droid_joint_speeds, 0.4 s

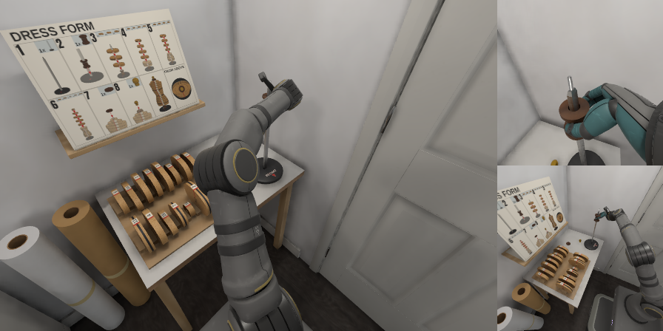R joints 16 40 -62 75 77 36 12, 477 -483 335, 77 -3 -64, -4 -100 0, 28, tips 13 18 104, 18 58 105, 4 59 105. Torso joints 438. Base. Camera -1 99 717, 52 -52 -67, -71 -71 0

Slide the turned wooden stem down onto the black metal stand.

[0.12, 0.12, 0.36, 0.35, 0.81, -0.30, -0.92, 0.84, 0.000, 0.000, 0.000, 0.000, 0.000, 0.000, 0.000, 0.000, 0.000, -0.001, 0.000, 0.000, 0.000]
